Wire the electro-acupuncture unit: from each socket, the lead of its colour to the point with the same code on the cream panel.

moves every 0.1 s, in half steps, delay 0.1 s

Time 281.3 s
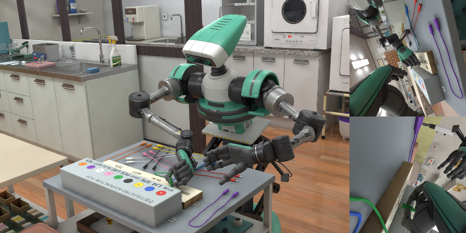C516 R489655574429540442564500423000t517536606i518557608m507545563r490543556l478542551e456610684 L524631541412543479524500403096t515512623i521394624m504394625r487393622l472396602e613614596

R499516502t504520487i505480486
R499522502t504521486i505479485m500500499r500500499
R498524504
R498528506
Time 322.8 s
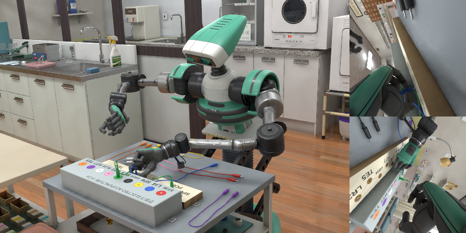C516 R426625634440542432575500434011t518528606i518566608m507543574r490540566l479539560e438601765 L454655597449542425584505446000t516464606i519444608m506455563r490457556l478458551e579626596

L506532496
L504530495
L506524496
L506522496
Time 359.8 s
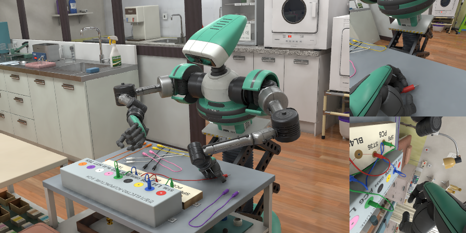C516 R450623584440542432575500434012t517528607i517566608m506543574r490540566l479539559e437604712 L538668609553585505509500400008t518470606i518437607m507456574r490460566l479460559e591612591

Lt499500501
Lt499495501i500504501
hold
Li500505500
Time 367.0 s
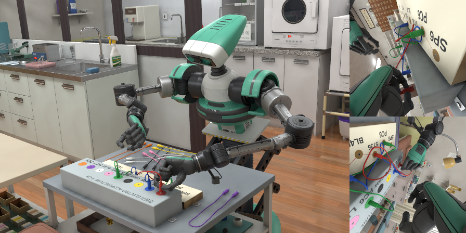C516 R450623584440542432575500434012t517528607i517566608m506543574r490540566l479539559e437604712 L479644546436539434574509433000t515463605i519443608m507455563r490457556l478458551e603620594

L503528497
L504526495
hold
L503518497
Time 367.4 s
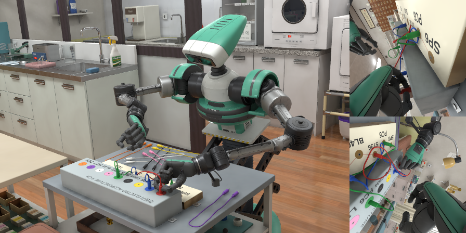C516 R450623584440542432575500434012t517528607i517566608m506543574r490540566l479539559e437604712 L479645546435538434574510433000t514463605i519443608m507455563r490457556l478458551e603621595

L503508497e501492498
L501500498e502488496
Le501492498
hold
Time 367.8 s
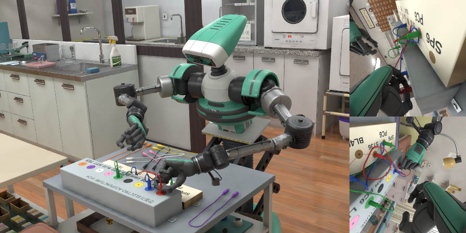C516 R450624584440542432575500434012t517528607i517566608m506543574r490540566l479539559e437604712 L479645546436539434574509433000t515463605i519443608m507455563r490457556l478458551e603620594

L503500497
hold
R500500500503498499500t500502500i500498500 Lt504484491i503517489
R502500512506494496500t500504498i500496498m500500499 Lt501494497i501506497
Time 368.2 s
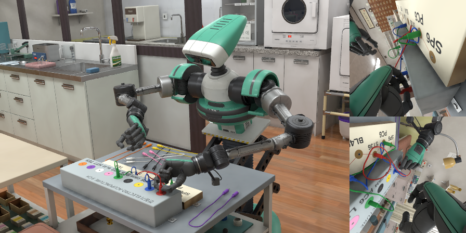C516 R450623584440543432575500434012t517528607i517566608m506543574r490540566l479539559e437604712 L479645546436539434574509433000t515463605i519443608m507455563r490457556l478458551e603619594

R504498526509488493500t500502500i500498500m501500500 Lt500501500i500500501
R507498549518480488500t500504499i501496498m500500499e487476540 Li500499500
R511498570527472483500t500499501i500500501m500500501e486482553 L503500499t500502500i500499500
R513498586531466479500i500501500 L506494502t500503500i500499499
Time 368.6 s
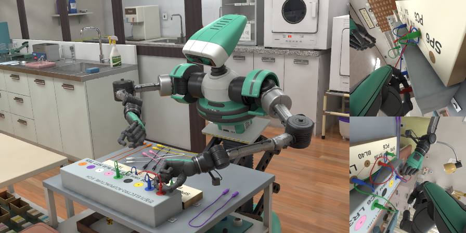C516 R451624591451553431582501442006t518532606i518562607m506543573r490540566l479539559e435600717 L479645546436539434574509433001t515464605i519441609m507455563r490457556l478458551e604619594

R517498597533462479500 L510486507t500506501i499495499m500500502r500501501l500501501
R519498606536462483500 L520470513500502500500t502506501i499493499m500501506r500500503
R521500612538462484500 L532452516t502505501i499494499r500501504l501501503
R522504614539462486500 L553436508499506497500i499498499m500500506r500504505l501502506
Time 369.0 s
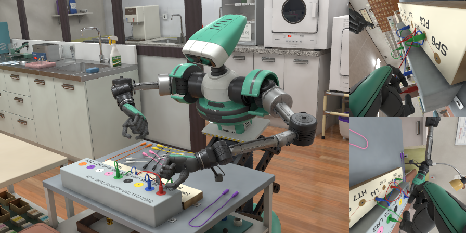C516 R456624613476574437594501466009t518530607i518564608m506543574r490540566l479539559e433600729 L482641548435539435573509433009t516470606i518435608m507456567r490457558l478459552e607617594

R522508616537464490500e499492539 L572432499499510497500t501501500m500500506r500502506
R522510616538464493500 L591440485497514497500i500501500r500500504l500500503
R522512614539464495500 L606456472498516495500r500499503l500500502
R524516615540464498500 L615472461498516495500r500500502e555476524
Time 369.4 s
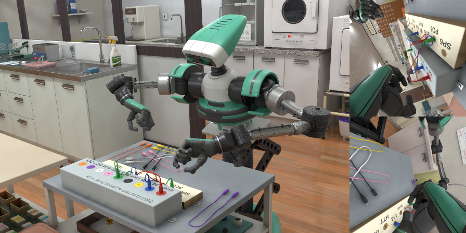C516 R461626638496589455600500492009t518530607i518564608m506543574r490540566l479539559e433599738 L499628547432540439568506427011t517472606i517434607m507456573r490459564l478460558e619611597

R522520614541466500500 L617484457498514495500e547474523
R523522612542464503500 L617492452497512497500l501500501e537480520
R522524610541464507500 L615498452497512497500e526484516
R524530606540464509500e502490512 L612504453499512497500
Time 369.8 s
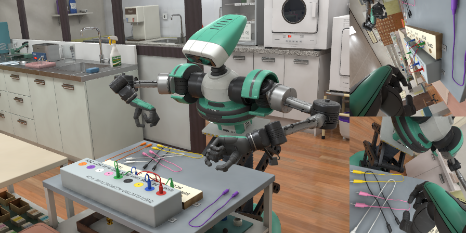C516 R466631663504598481598500518009t518530607i518564608m506543574r490540566l479539559e433599744 L523625538427541445561502421011t517471606i517434607m507456574r490459566l479461559e629607603

R522534599541464511500e500494504 L605504454499510497500
R521538592539464515500e500502496 L579504464499508497500
R521540583539464517500e498506488 L552502477499504497500
R519546576536464518500 L524502489
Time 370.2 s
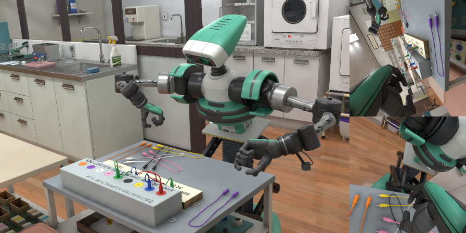C516 R471638685496600508590500544009t518530607i518564608m506543574r490540566l479539559e433598746 L542626530424542450555500417011t517472606i517434607m507456574r490459566l479461560e632605604

R518550564534462521500
R517554551533462525500e497512453
R516558538531466524500e497500442
R511556524524470521500e500494439
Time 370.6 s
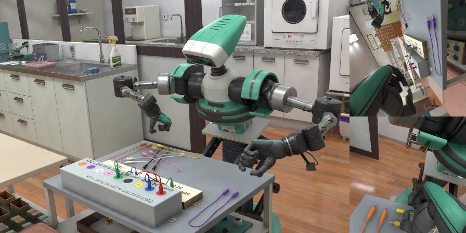C516 R474649698475593528575500567009t518530607i518564608m506543574r490540566l479539559e433600740 L544626529425542450555500417011t517472606i517434607m507456574r490459566l479461560e632605604

R508552517518476519500e503496443
R505540509510484511500e506498457
R503526503505494504500e503496477 L502500501
R502512501
